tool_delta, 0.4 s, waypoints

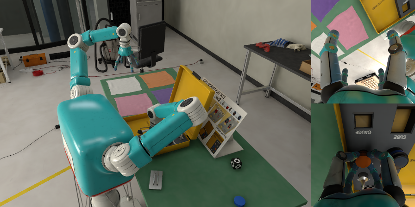R -5 899 944, -1 100 0, 42 0 91, 28, tips 0 -20 123, 20 0 122, 0 22 123, -22 0 122. L -177 595 1288, 0 100 0, 52 0 -86, 126, tips 0 73 123, 73 0 123, 0 -73 123, -73 0 123. Base. Camera 952, 0 56 83, 100 1 0

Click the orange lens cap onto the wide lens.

R501500497500500500485t500524486i469500479m498466479r532500480 L500500500 B500500500
